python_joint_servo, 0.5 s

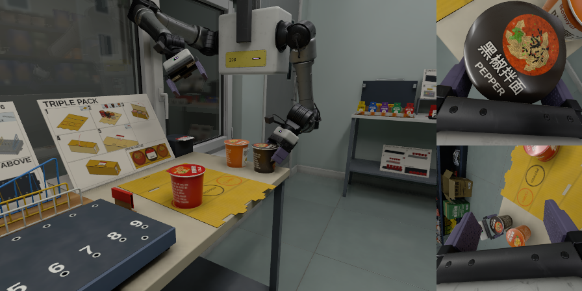R joints 107 17 -125 98 -82 16 55, 558 50 313, 25 65 -72, 45 -74 -51, 94. L joints -18 4 13 122 38 -82 128, 345 250 57, 43 -42 -80, -70 -71 0, 94. Torso joints 486. Base. Camera 1228 600 321, -81 -53 -24, -55 84 0
right.servo_j([1.871, 0.303, -2.178, 1.705, -1.437, 0.271, 0.962])
right.gripper.move(0.094)
left.servo_j([-0.315, 0.072, 0.229, 2.130, 0.656, -1.435, 2.234])
left.gripper.move(0.094)
torso.move(0.486)
base.move(0.000, 0.000, 0.000)

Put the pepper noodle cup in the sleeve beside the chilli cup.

left.servo_j([-0.311, 0.071, 0.222, 2.112, 0.656, -1.426, 2.222])
left.gripper.move(0.091)
